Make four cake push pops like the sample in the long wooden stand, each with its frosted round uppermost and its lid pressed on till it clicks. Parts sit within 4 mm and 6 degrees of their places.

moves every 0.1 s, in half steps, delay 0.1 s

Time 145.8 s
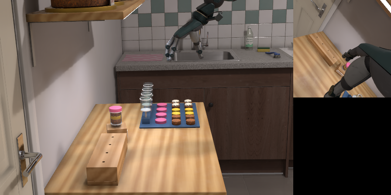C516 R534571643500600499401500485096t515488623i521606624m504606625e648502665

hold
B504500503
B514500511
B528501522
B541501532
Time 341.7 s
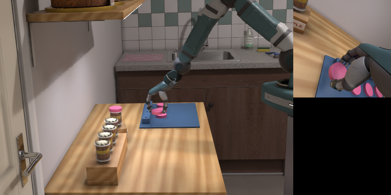C516 R508641710500600500410499543047t515516624i521577626m504578625e583517678

R461466403498480500500
R463466403498480500500
R463466403500480500500
R463466403500480500500
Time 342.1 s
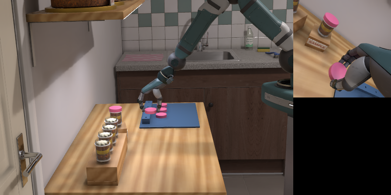C516 R500633689500600500404500528047t515516624i521577626m504578625e584513668

R463468403500480500500
R463466401498482500500
R463466401498482500500
R463466401500480500500
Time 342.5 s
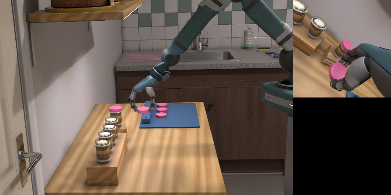C516 R493626669500600500401500514047t515516624i521577626m504578625e584512660

R463468403500480500500
R463476401500482500500
R463482399498482500500
R463488399498484502500
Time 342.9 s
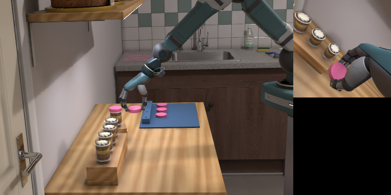C516 R485619648501600501400501499047t515516624i521577626m504578625e583512652

R463494399498484502500
R463498397500482500500
R465500396500484500500
R463500399500484500500
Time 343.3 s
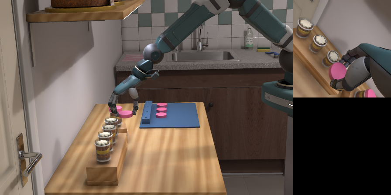C516 R477617626500600500401500486047t515516624i521577626m504578625e578517644

R463500399500486502500
R463500399498486502500
R465500400500486500500
R465500402500486500500
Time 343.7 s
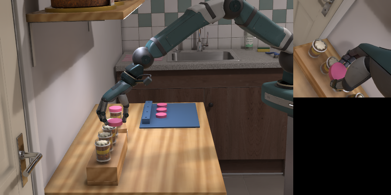C516 R468617604500600500403500475047t515516624i521577626m504578625e572526635

R467500406498488502500
R473500426498492502500
R481500448498494502500
R492500472
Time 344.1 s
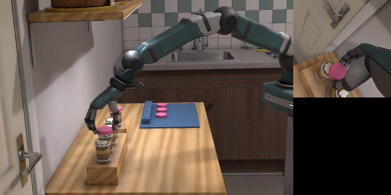C516 R461618585501600500406501466047t515516624i521577626m504578625e567538627

hold
hold
R500500500
R500502500
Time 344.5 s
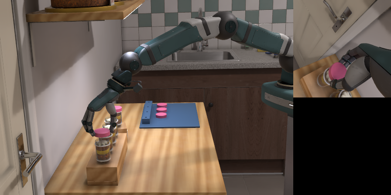C516 R460618581500600500406500465047t515516624i521577626m504578625e566541625

R500506500
R500508500
R500510500
R500510500
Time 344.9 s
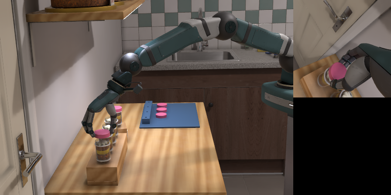C516 R460619581500600500406500465047t515516624i521577626m504578625e566542625

R500510500
R500510500
R500512500
R500512500
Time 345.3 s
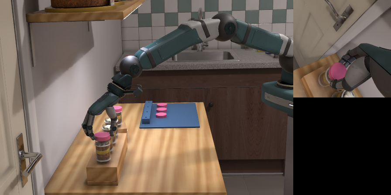C516 R460621581500600500406500465047t515516624i521577626m504578625e565542625

R500512500
R500512500
R500510500
R500510500
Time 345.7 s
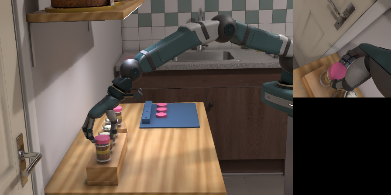C516 R460624581500600500406500465047t515516624i521577626m504578625e565544625

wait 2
Rt500506499i499496499m501498500
Rt500502500i500499500m500499500
Rt500499500i500501500m500501500
Rt500497500i500503500m500503500
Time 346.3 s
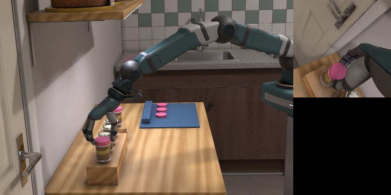C516 R460625581500600500406500465048t515515624i521578626m504578625e565544624

Rm500503500
Ri500502500
R500498500
R502484500
R504470500t500507500i500494500m500494500
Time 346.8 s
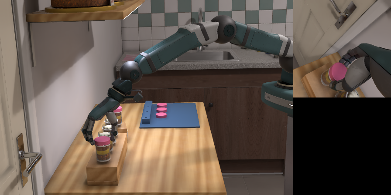C516 R460625581500600500406500465053t515513624i521580625m504581625e565544624

R504478500t500513500i500488500m500488500
Ri500488500
R500500500t500503500i500498500m501500500
Rt500506499i500496499m500499500
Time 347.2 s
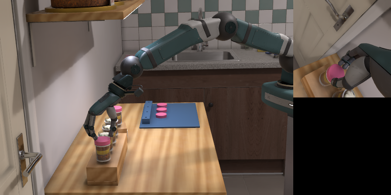C516 R461621581500600500406500465033t515522624i521571626m504571625e566542625

Rt500499500i500498500
Rt500503499i500495499m500496499
Rt501505499i500494499m500496499
Rt500501500i500499500m500500501
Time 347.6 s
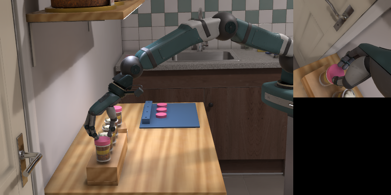C516 R461621581500600500406500465029t515525624i521568625m504570625e566542625

Rt500503500i500499500m500500501
Rt500498501i500502501
Rt500503500i500499500m500498500
Rt500498501i500502501
Ri500502500
hold
Rt500499500
R500504500
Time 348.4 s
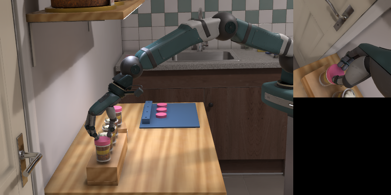C516 R461621581500600500406500465026t515526625i521568625m504568625e566542625

R500508500
R500510500
R500512500
R500516500
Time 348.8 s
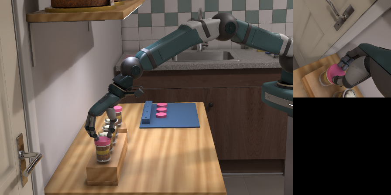C516 R461622581499600500406499465027t515526624i521568625m504568625e565542625

R500520500m500501500
R500524500
R500528502
R500532500
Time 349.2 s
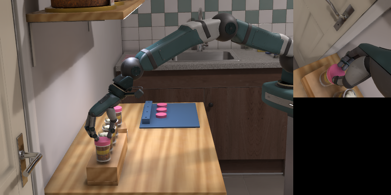C516 R461622581499600499406499465027t515525624i521567625m504568625e565543625

R500538500
R500542500i500501501
R496504500m500501501
R498504500t500501500
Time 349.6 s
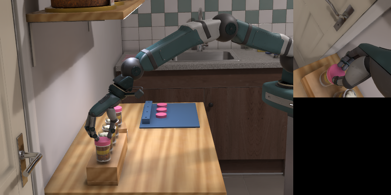C516 R461622581499600499406499465027t515525624i521567625m504568625e565543624

Ri500501500
hold
hold
Rm500499500
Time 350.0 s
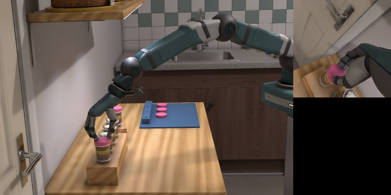C516 R461622581499600500406499465028t515526624i521568626m504569626e565543625

Rt500499500i500501500m500501499
R506494512t500485500i500513500m500514499
R512476526502502498500t501481500i500517500m500518499
R523470550500506500500t500485500m500513500
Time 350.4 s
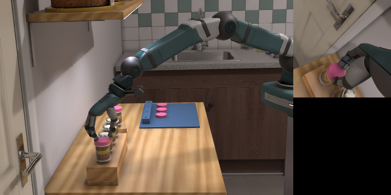C516 R461621583500600500406500465040t515519624i521575626m504575625e566541625

R535482578500510500500t500495500i500505500m500504501
R543494595500512500500m500499501
R543500601500514500500m500499500
R543502601500514498500i500499500
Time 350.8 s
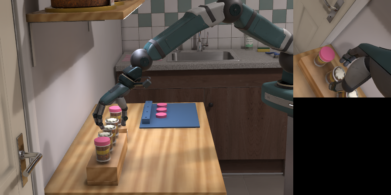C516 R469618600499600500404499473058t515510624i521584626m504583626e572528632

R541502601502514498500
R539502603500514498500
R539502605500516498500
R539504605500518498500
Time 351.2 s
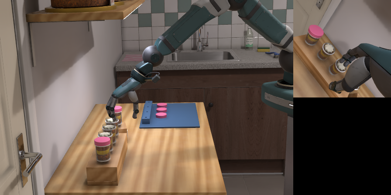C516 R478618622500600500401500484058t515510624i521583626m504583625e578518641

R539504603500518500500
R537508603502518500500
R537514605502518498500
R535520606500518498500
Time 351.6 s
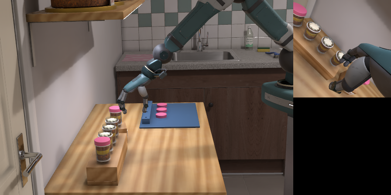C516 R487619644500600500400500497058t515510624i521583626m504583625e583512650

R533526606500520500500
R533526606500520500500
R533526606500520500500
R533528606502520500500
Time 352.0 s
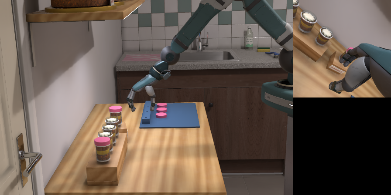C516 R494625666500600500401500513058t515510624i521583626m504583625e585510658

R533528606502520500500
R531528606500520500500
R531528606500522498500
R529528606500522500500
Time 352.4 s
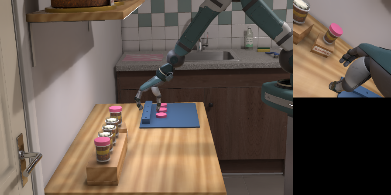C516 R500631688500600500404500528058t515510624i521583626m504583625e585512666

R530528608502520500500
R530528608502520500500
R529526606500520500500
R529526606500520500500
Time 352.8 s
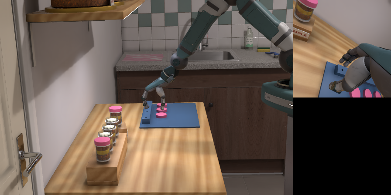C516 R506637711500600500410500543058t515510624i521583626m504583625e584516677

R528528608500520500500
R525528606500518500500
R525532602502518500500
R521536582502514500500
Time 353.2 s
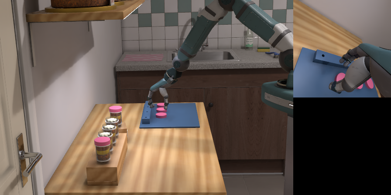C516 R511643733501600500417501556058t515510624i521583626m504583625e584522688

R515540552500508500500
R508532526502504500500
R504514510
R502502504
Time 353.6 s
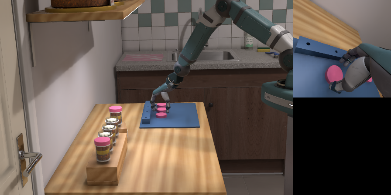C516 R514651743501600500420500561058t515510624i521583626m504583625e582529695

hold
R500500500
R500502500
R500506498500502502500
R500510498
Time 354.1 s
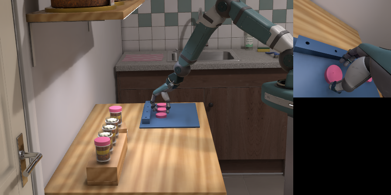C516 R514651743500600500420500561058t515510624i521583626m504583625e582529695

R500510498
R500508500
R500508500
R500510500
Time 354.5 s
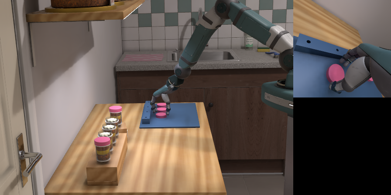C516 R514653743499600500421500561058t515510624i521583626m504583625e582530696

R500510500
R500510500
R500510500
hold
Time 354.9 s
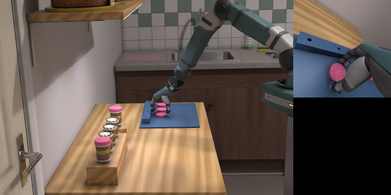C516 R514655743499600500421500561058t515510624i521583626m504583625e581532696

R500502500
Rt500505500i500495500m500495500
hold
Rm500495500
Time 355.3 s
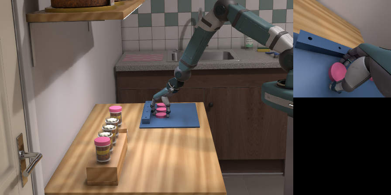C516 R514656743499600500421499561056t515511624i521582626m504582625e581533697

Rt500504500i500495500m500495500
Rt500499500i500499500m500500501
Rt500504500i500497500m500499500
Rt501508499i500496499
Rm500498499
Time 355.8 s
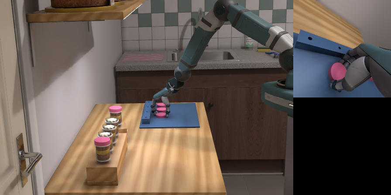C516 R514656743499600500421499561048t515514625i521578626m504577626e581533697

Rt501509499i500494499m500497499
Rt500508499m500496499
hold
hold
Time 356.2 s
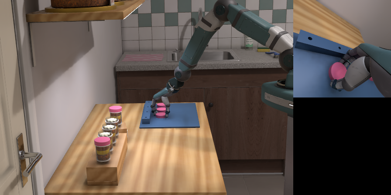C516 R514656743499600500421499561046t515516624i522578625m504577625e581533697

R498474496500498498500
R496446486
R491436460500494500500
R483440434500488500500
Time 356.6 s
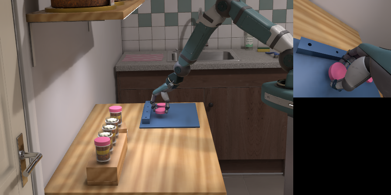C516 R513649741500600500420500560046t515516624i522577625m504577625e582528694

R477454414500484498500
R473466402500482498500
R471472398500480500500
R469472398500480500500
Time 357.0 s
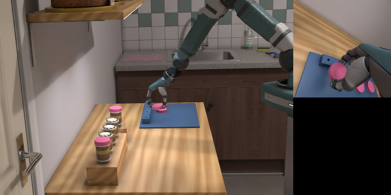C516 R509639722500600500413500549046t515516624i522577625m504577625e584519684

R469472398498480500500
R467472396498480500500
R467472396498480500500
R467474398498480500500
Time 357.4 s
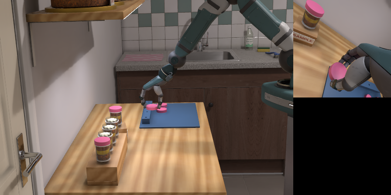C516 R502633700500600500406500535046t515516624i522577625m504577625e585514674

R465472398500480500500
R465472398500480500500
R463472399500480500500
R463472399500480500500
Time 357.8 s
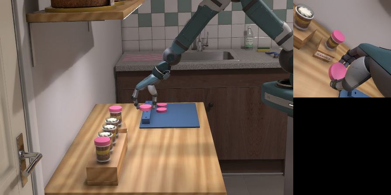C516 R495627679500600500402500520046t515516624i522577625m504577625e585512665

R461472399498480500500
R461472399498482500500
R461474399500482500500
R459476399500482500500
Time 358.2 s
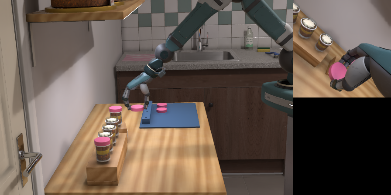C516 R487621658500600500400500506046t515516624i522577625m504577625e584512657

R459484399500482500500
R457492399500482500500
R455496399500484500500
R455498401498484502500
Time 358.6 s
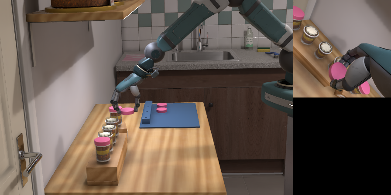C516 R477618636501600501400501492046t515516624i522577625m504577625e580515649

R455500401500484502500
R455500401500486500500
R455500405498488500500
R457500411500488502500
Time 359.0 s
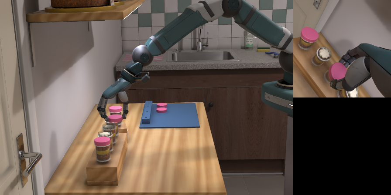C516 R468618615501600500402501481046t515516624i522577625m504577625e573524640

R465500428500490502500
R475502448500494502500
R488502472
hold
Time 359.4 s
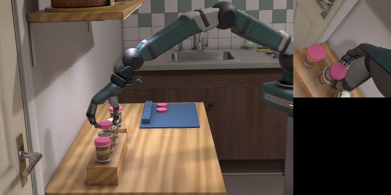C516 R461618601501600500403501474046t515516624i522577625m504577625e567533634

hold
R500498500500500500500
hold
R500500500
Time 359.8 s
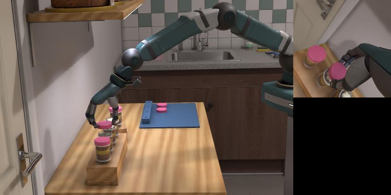C516 R461618601501600500403501474046t515516624i522577625m504577625e567534633

R502502500
R502506500
R500508500
R500510500
